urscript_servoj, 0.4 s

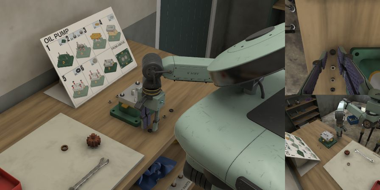R joints 83 106 -70 129 -65 95 -52, 553 -83 31, 0 0 -100, 98 22 0, 27. Torso joints 582. Base. Camera -154 598 848, 61 -55 -57, -67 -75 1
servoj([1.4524, 1.8502, -1.2136, 2.2588, -1.1319, 1.6554, -0.9124])
rq_move(198)
set_torso([0.582])
set_base([0.000, 0.000, 0.0000])

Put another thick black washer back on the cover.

servoj([1.4521, 1.8332, -1.2462, 2.2783, -1.1640, 1.6358, -0.9061])
set_base([0.000, 0.000, 0.0001])
